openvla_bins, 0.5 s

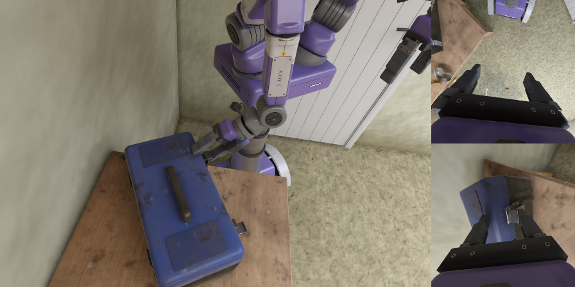R -32 24 773, -77 48 42, 59 28 76, 66. L 424 -163 607, -8 63 77, 89 -30 35, 94. Camera 775, 8 -63 -77

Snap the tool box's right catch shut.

125 131 129 128 130 126 144 128 128 128 128 128 128 255
